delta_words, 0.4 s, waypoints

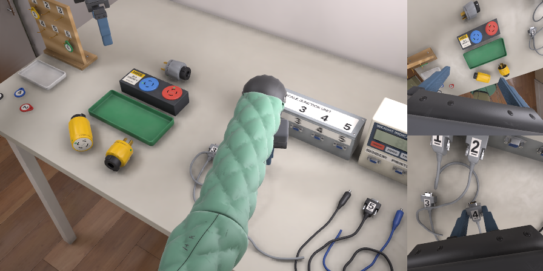R 88 813 659, 1 100 7, 99 0 -12, 31. L -268 591 891, 0 100 0, 35 0 -94, 110. Camera 1659, -4 74 67, 100 5 0

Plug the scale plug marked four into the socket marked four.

R right 92 up 3 away 12 tipnear 4 cw 24 tipleft 1 close 31 L right 0
